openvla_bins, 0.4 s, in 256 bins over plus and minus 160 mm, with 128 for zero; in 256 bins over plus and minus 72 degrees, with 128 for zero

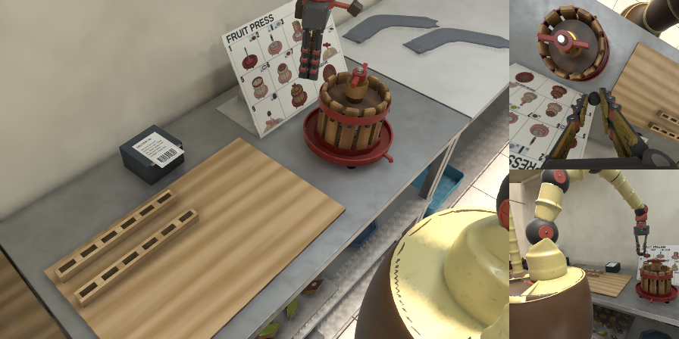R 134 -246 1100, -2 69 72, -27 69 -67, 24. Base. Camera 884, 1 -69 -72

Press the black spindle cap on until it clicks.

204 98 115 128 128 128 30 128 128 128
